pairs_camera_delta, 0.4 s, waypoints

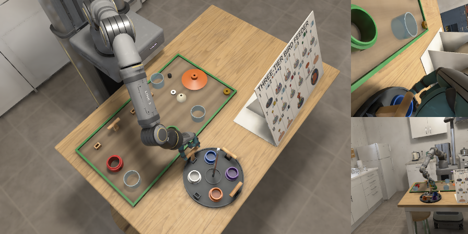R 58 122 979, 31 73 61, 67 -62 40, 38, tips 13 5 104, 12 73 105, 5 38 52. Base. Camera 1001, -7 -47 -88

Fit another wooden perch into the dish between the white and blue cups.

position x=+5 y=+14 z=+4 rotation rx=+11.1 ry=-3.1 rz=+0.7 grip=-15 thumb thumb_x=+0 thumb_y=+9 thumb_z=+0 index index_x=+1 index_y=-10 index_z=+0 middle middle_x=+0 middle_y=+0 middle_z=+0 | base forward=+0 left=+0 turn_left=+0.0
